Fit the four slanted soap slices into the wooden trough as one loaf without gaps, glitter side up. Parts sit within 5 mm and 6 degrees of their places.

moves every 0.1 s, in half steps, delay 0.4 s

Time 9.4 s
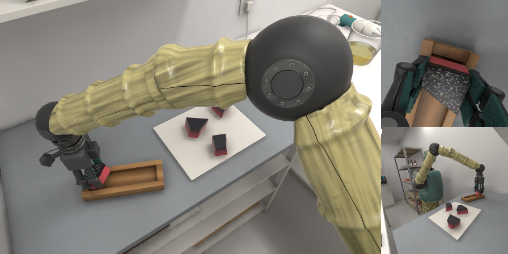C550 R425656339500600500484500599054e528544309

R500510500
R500514500
R500512500
R500510500
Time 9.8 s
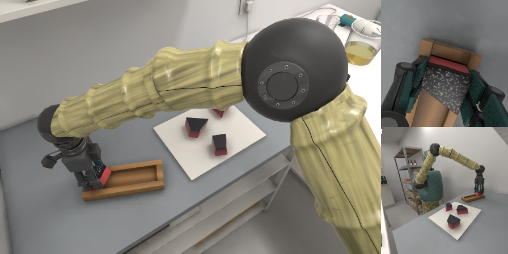C550 R425659339500600500484500599054e527545310

hold
hold
R502502499499500498512
hold
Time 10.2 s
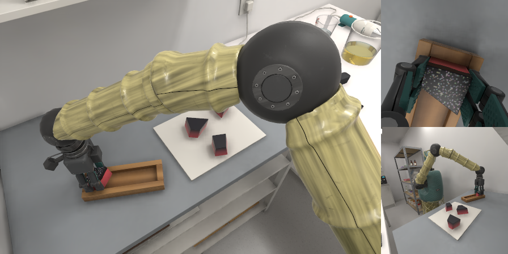C550 R425662339500600500484500599054e527546310

R500502500500500500500
hold
R500498500
R500488500
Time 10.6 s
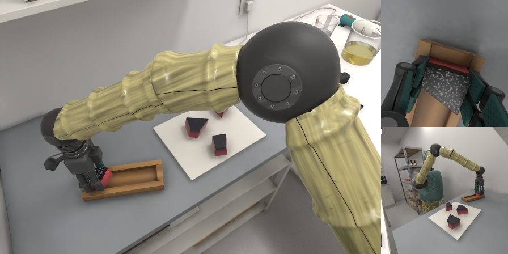C550 R425662339500600499484501599057e527546311

R501472502500500500514
R507448505
R516432510500502500500
R532438523500504500500
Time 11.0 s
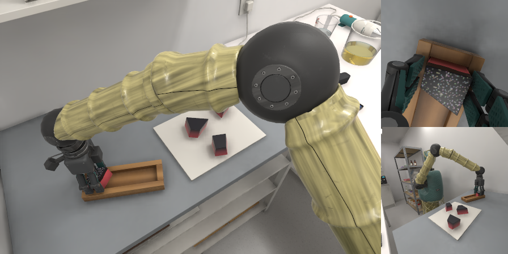C550 R425662339500600500484500599066e526546311

R548456536500506500500
R565478547500506500500
R576492556500508500500e561486527
R583498561499508498500
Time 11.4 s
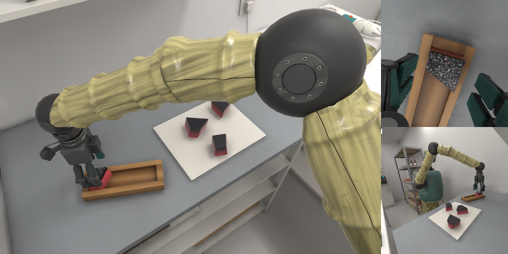C550 R428650341500600500485500599080e531542309

R587500563499508498500
R584500560500510500500
R583498559502510499500
R583500561502508499500
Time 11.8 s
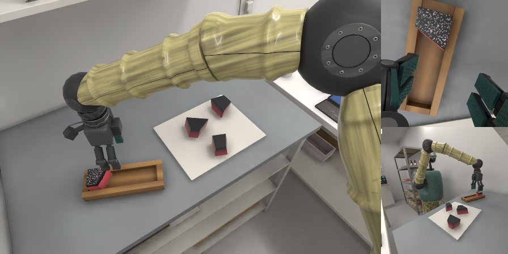C550 R442646352499600500490500600080e543537313

R584500563502510499500
R584500560499510498500
R583500559499508498500e556502523
R583508561502508499500e556504523
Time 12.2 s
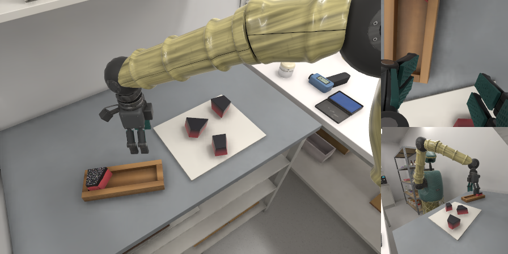C550 R461646366499600500497500600080e556535318

R583516561502510499500
R572522552500508500500
R560524544502506499500
R541518531500504497500
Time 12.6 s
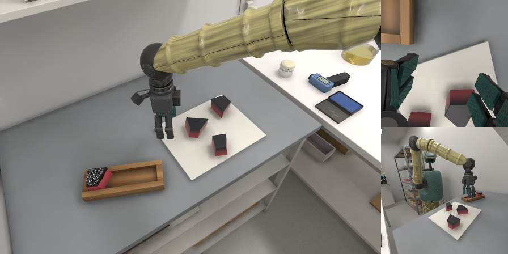C550 R479646379500600499504501600080e569534322

R523510518
R511504507500502500500
hold
hold
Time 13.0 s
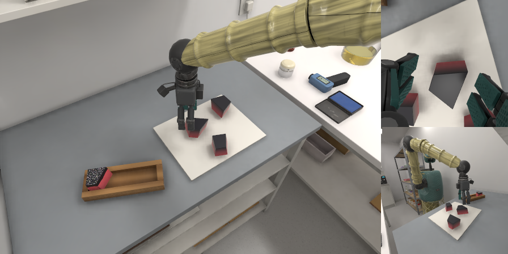C550 R494651391500600500509500600080e579536327

R497500500502500499500
hold
R500502500
R500514500
